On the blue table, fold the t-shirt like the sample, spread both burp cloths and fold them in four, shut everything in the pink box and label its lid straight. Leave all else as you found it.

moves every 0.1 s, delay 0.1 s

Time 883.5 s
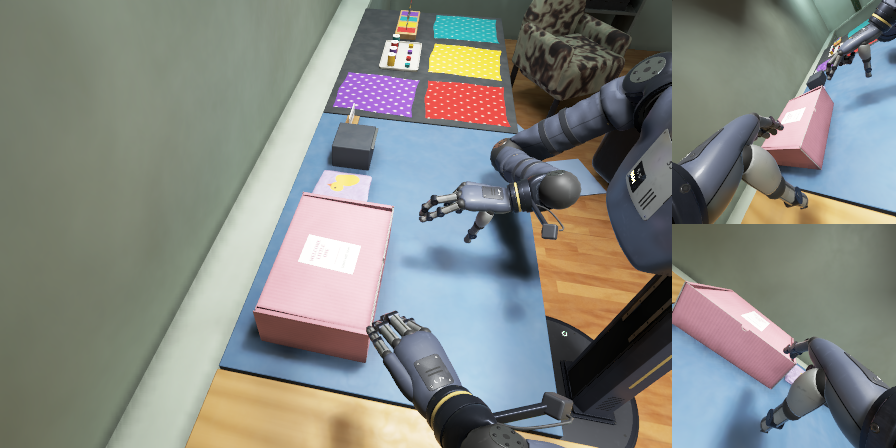C547 R558664401452588507413452513096t515488623i524606624m507606625r490541566l479539559e611670467 L526646318485591538533540415096t515512623i521395624m503393625r487393622l472395602e612605253

R506494521500498495500e504493520
R506494521499498495500e506494520
R506494522499498495500
R504495517500498496500
R501497507500499498500
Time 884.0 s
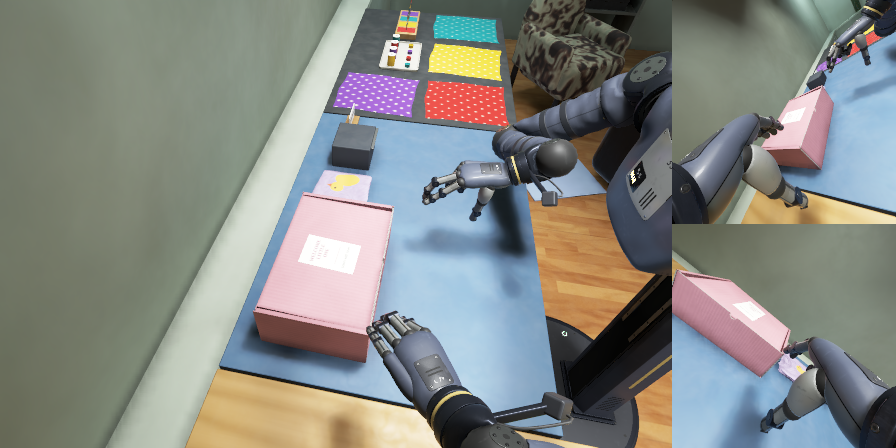C547 R561661413461592504408461510096t515488623i524606624m507606625r490541566l479539559e614666478 L526646318485591538533540415096t515512623i521395624m503393625r487393622l472395602e612605253

R500499501
hold
hold
hold
hold
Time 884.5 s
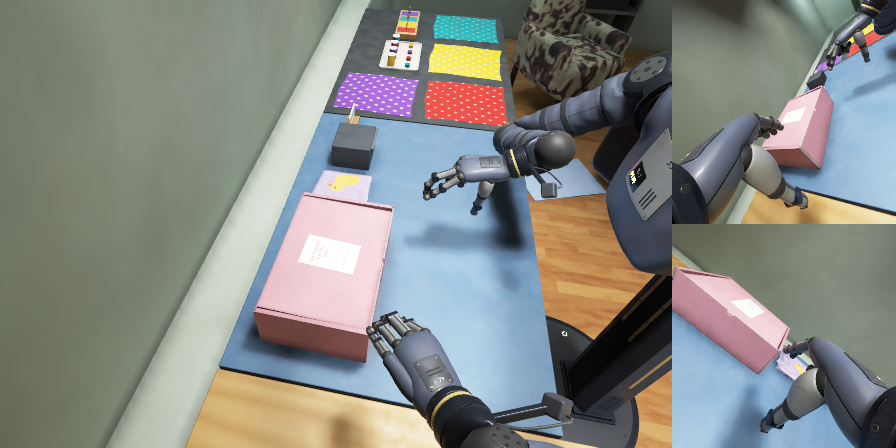C547 R562660415463593504408463509096t515488623i524606624m507606625r490541566l479539559e614666479 L526646317485591538533540415096t515512623i521395624m503393625r487393622l472395602e612605253

hold
hold
hold
hold
hold
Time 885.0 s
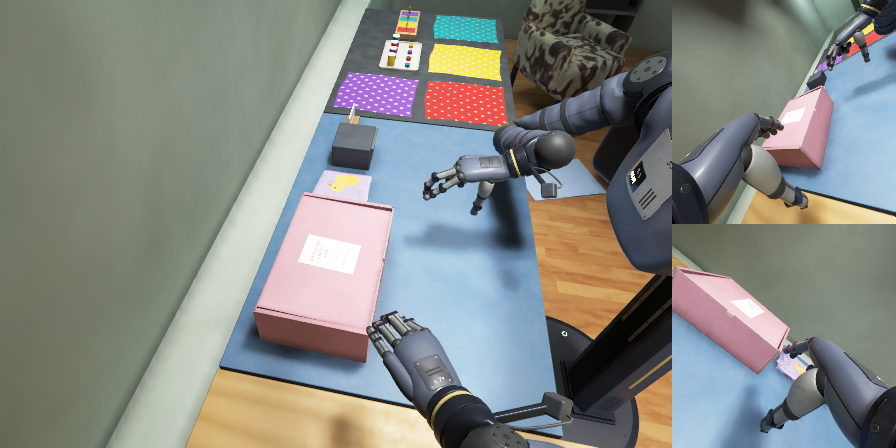C547 R562660415463593504408463509096t515488623i524606624m507606625r490541566l479539559e614666479 L526646318485591538533540415096t515512623i521395624m503393625r487393622l472395602e612605253

hold
hold
hold
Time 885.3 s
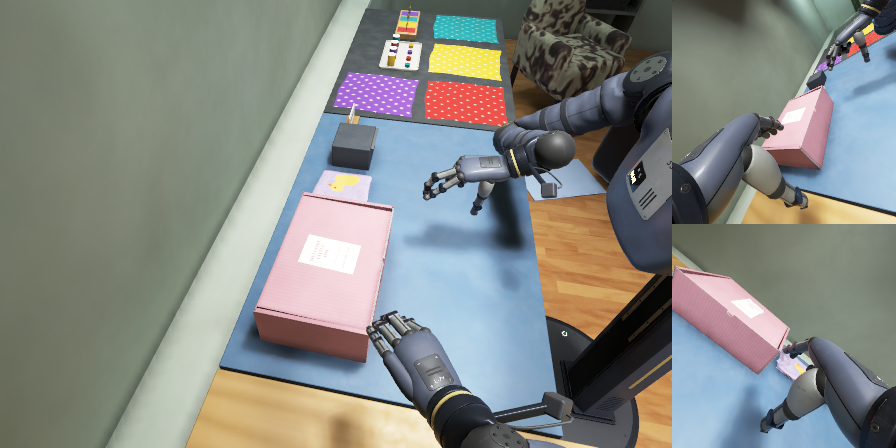C547 R562660415463593504408463509096t515488623i524606624m507606625r490541566l479539559e614666479 L526646318485591538533540415096t515512623i521395624m503393625r487393622l472395602e612605253

hold
hold
hold
hold
hold
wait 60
done
